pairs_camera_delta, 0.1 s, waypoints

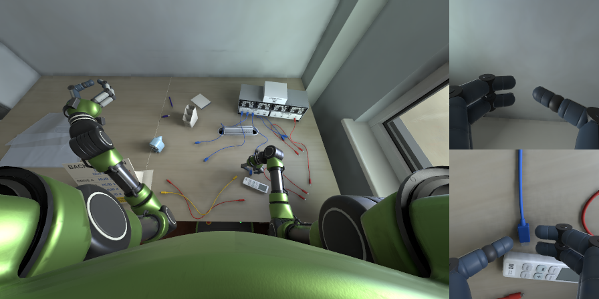R 166 133 927, -2 54 84, 99 14 -7, 25, tips 0 -21 130, 12 21 131, -12 21 131. L -433 -233 512, 10 -93 35, -99 -13 -6, 20, tips 0 19 130, 12 -18 131, -12 -18 130. Base. Head 0 62. Camera 1655, 0 -47 -88

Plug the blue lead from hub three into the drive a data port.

R: position x=+0 y=+8 z=+14 rotation rx=+0.3 ry=+0.2 rz=-0.3 grip=+1 thumb thumb_x=+0 thumb_y=-1 thumb_z=+0 index index_x=+0 index_y=+0 index_z=+0 middle middle_x=+0 middle_y=+0 middle_z=+0 | L: position x=+1 y=+1 z=+0 rotation rx=+0.0 ry=+0.4 rz=+0.4 grip=+1 thumb thumb_x=+0 thumb_y=+0 thumb_z=+0 index index_x=+0 index_y=+0 index_z=+0 middle middle_x=+0 middle_y=+0 middle_z=+0 | base forward=+0 left=+0 turn_left=+0.0 | head pan=-0.1 tilt=+0.0
